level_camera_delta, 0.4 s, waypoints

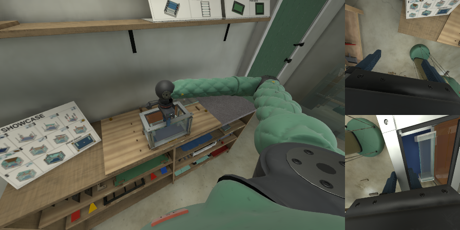R -32 480 447, 0 100 0, -46 0 89, 32. L -732 103 35, 0 100 0, 89 0 45, 110. Base. Head -27 43. Camera 1538, 0 69 72, 100 0 0

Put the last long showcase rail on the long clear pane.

R499503500500501500468 L500500500500500500500 B500500500 E501500
